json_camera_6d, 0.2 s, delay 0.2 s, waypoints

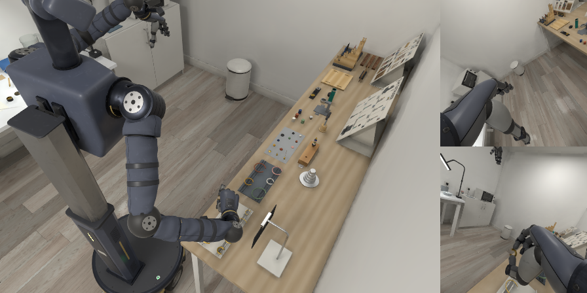R -4 210 1173, -26 12 96, 18 -97 17, 7, tips 18 31 106, 18 61 107, 6 43 69, -10 41 61, -21 40 55. L -265 -472 1252, -3 67 74, -43 66 -61, 96, tips 15 12 123, 21 -106 124, 4 -106 125, -13 -107 122, -28 -104 102. Base. Camera 1945, 3 -67 -74
{"right": {"position": [-0.004, 0.210, 1.173], "rotation": [-0.948, -0.221, -0.229, 0.184, -0.968, 0.172], "gripper": 0.007, "thumb": [0.018, 0.031, 0.106], "index": [0.018, 0.061, 0.107], "middle": [0.006, 0.043, 0.069], "ring": [-0.010, 0.041, 0.061], "little": [-0.021, 0.040, 0.055]}, "left": {"position": [-0.265, -0.472, 1.252], "rotation": [0.904, 0.334, -0.268, -0.427, 0.665, -0.613], "gripper": 0.096, "thumb": [0.015, 0.012, 0.123], "index": [0.021, -0.106, 0.124], "middle": [0.004, -0.106, 0.125], "ring": [-0.013, -0.107, 0.122], "little": [-0.028, -0.104, 0.102]}, "base": [0.000, 0.000, 0.000]}

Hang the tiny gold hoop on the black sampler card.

{"right": {"position": [0.006, 0.209, 1.167], "rotation": [-0.884, -0.401, -0.240, 0.388, -0.916, 0.101], "gripper": 0.004, "thumb": [0.018, 0.032, 0.105], "index": [0.018, 0.059, 0.107], "middle": [0.006, 0.043, 0.069], "ring": [-0.010, 0.040, 0.062], "little": [-0.021, 0.040, 0.056]}, "left": {"position": [-0.264, -0.472, 1.252], "rotation": [0.904, 0.334, -0.268, -0.427, 0.665, -0.613], "gripper": 0.096, "thumb": [0.015, 0.012, 0.123], "index": [0.021, -0.106, 0.124], "middle": [0.004, -0.106, 0.125], "ring": [-0.013, -0.107, 0.122], "little": [-0.028, -0.104, 0.102]}, "base": [0.000, 0.000, 0.000]}
